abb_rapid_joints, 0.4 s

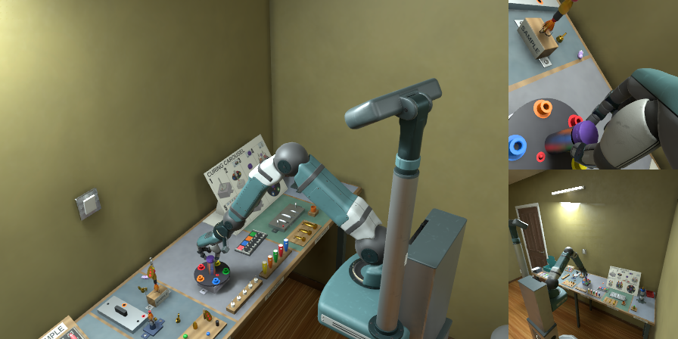R joints -7 45 104 -7 -13, 649 84 123, 4 -13 -99, 95 31 0, 13, tips 15 28 124, 15 67 125, 7 43 73. Torso joints 718. Base. Camera -366 1064 1317, 54 -67 -51, -79 -61 -4
MoveAbsJ [-7.5,44.7,104.2,-6.6,-13.2], vmax, fine, tool0;
g_MoveTo 12.6;
Set_thumb [15.3,27.7,123.8];
Set_index [15.4,67.2,125.0];
Set_middle [6.7,43.3,73.0];
Set_torso [717.7];
Set_base [0.0,0.0,0.0];

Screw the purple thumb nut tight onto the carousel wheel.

MoveAbsJ [-6.8,44.6,104.1,-6.1,-4.6], vmax, fine, tool0;
g_MoveTo 0.0;
Set_thumb [17.2,48.4,117.2];
Set_index [18.4,43.5,117.0];
Set_middle [6.7,43.3,68.4];
Set_base [-0.2,0.0,0.0];
